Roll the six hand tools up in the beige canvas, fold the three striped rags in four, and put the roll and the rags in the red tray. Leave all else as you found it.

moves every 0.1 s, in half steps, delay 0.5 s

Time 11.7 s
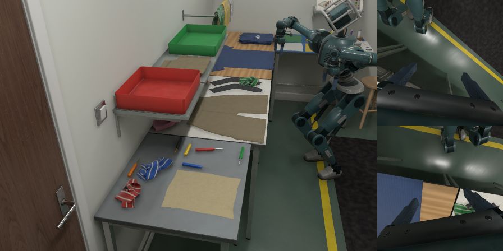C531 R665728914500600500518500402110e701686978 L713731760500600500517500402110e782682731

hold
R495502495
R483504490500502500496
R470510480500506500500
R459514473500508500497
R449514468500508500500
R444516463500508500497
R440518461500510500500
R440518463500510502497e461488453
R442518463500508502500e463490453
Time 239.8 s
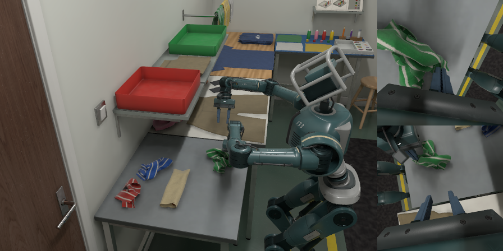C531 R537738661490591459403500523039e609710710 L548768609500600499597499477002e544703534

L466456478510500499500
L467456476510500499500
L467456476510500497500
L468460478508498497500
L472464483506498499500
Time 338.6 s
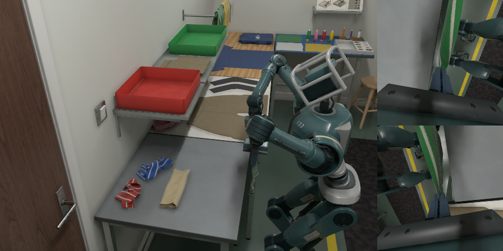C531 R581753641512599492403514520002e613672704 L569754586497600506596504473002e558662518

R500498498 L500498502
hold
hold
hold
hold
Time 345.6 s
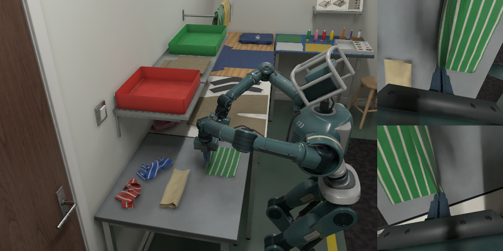C531 R527755653477597498406478525002e596679695 L515756597507600504596494473002e547683532

R536506488503500508500e514512518 L529506491493500489500
R536508488501500508500 L529508489493500489500
R537510490501502508500 L531510492495500491500
R537510490501502508500 L529510491495500491500
R535512490501500508500 L527512489495500489500
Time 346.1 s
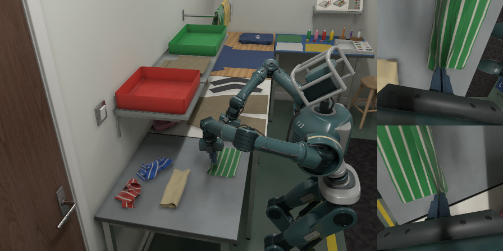C531 R537755650469595500408470526002e603676699 L523756595515599499595485472002e547682531

R533516492503500508500 L527516489497500488500
R531518492503500506500 L525518493497500490500
R529516491501500506500 L521516492497500492500
R521512494e503526512 L517512494499500494500
R514508498500500502500e503526510 L513508495501500494500
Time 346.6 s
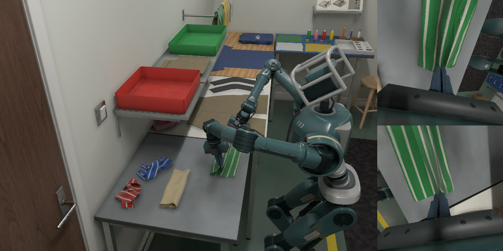C531 R547758647461592501411462526002e607678703 L532758592524597494593475473002e547682530

R508504499500500502500e503512506
hold
hold
hold
R500504500 L500504500
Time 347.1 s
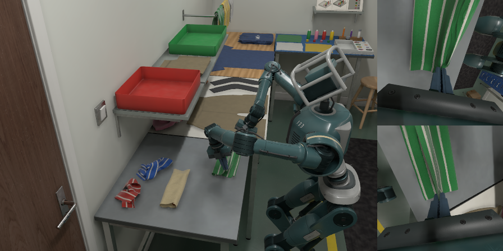C531 R554762645456590503414457526002e607682705 L538762590532594492591467474002e546685529

R500506500 L500506500
R500510500502500502500 L500510500498500498500
R500512498 L498512500498500496500
R502516498 L498512500498502496500
R502516500500500502500 L498512500498500496500
R502516500 L500514498498500496500
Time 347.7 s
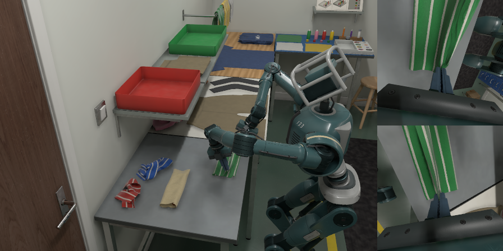C531 R555763645455589503414456526002e608684706 L538763590533594492590466474002e546686529

R502516498502500502500 L500516498
R500516498502500502500 L498514500500500496500
R500514500 L498512500
R500512500 L500510500498500498500
R500506500500500502500 L500506500
